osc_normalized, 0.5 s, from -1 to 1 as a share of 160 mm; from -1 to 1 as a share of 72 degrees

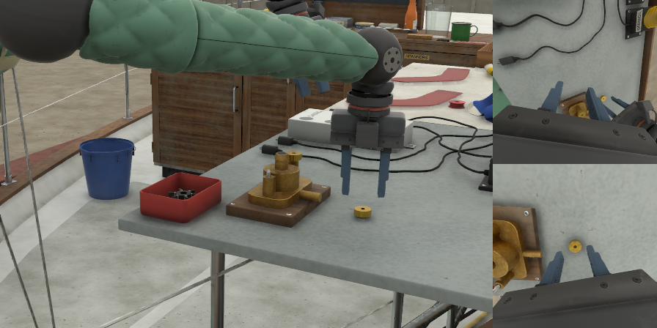R 889 -13 50, 0 0 -100, 99 16 0, 44. L 751 187 164, 36 -4 -93, 78 -54 32, 44. Camera 1071 -1118 424, -31 90 -29, 94 33 2

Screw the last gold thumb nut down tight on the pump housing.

[0.001, 0.000, -0.201, 0.000, 0.000, 0.000, 0.19, 0.003, 0.002, -0.002, 0.000, 0.000, 0.000, 0.19]
